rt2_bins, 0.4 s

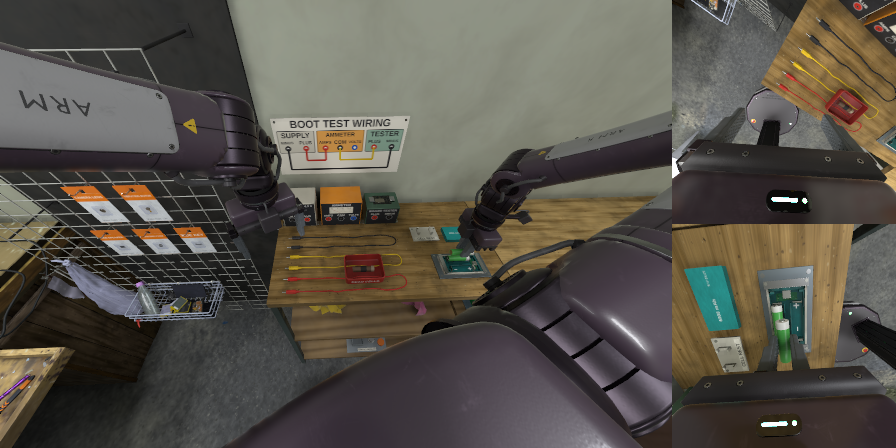R 259 -556 74, 0 0 -100, -88 47 0, 17. L 437 -77 237, 0 0 -100, 0 -100 0, 110. Base. Camera 122 -43 616, 57 -34 -75, -51 -86 0

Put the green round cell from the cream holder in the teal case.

0 108 129 112 128 128 128 255 128 128 128 128 128 128 0 128 128 128
